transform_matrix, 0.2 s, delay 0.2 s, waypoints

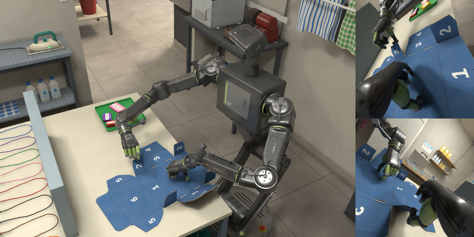R 563 -163 65, 12 52 -85, 20 82 53, 23, tips 16 22 104, 16 76 107, 6 44 74, -10 40 66, -22 39 60. L 441 0 10, 0 0 -100, -44 90 0, 41, tips 15 -9 116, 15 -86 118, 6 -44 74, -10 -40 66, -22 -39 60. Base. Camera 1084 893 1180, -47 -65 -60, -81 59 0
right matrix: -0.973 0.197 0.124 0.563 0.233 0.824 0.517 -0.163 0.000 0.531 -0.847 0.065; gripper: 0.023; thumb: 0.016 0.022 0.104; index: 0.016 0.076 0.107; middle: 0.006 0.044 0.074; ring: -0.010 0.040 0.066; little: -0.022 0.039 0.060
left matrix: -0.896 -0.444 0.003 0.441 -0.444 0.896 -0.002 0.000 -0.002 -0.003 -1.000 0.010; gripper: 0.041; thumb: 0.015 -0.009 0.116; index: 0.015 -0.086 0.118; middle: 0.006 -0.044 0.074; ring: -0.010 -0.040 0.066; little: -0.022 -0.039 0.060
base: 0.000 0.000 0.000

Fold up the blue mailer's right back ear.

right matrix: -0.974 0.196 0.114 0.562 0.227 0.838 0.497 -0.136 0.002 0.510 -0.860 0.069; gripper: 0.025; thumb: 0.018 0.020 0.106; index: 0.016 0.076 0.108; little: -0.021 0.039 0.060
left matrix: -0.898 -0.440 -0.007 0.438 -0.440 0.898 -0.006 0.001 0.009 -0.002 -1.000 -0.004; gripper: 0.026; thumb: 0.015 -0.015 0.117; index: 0.016 -0.085 0.119; little: -0.021 -0.038 0.060
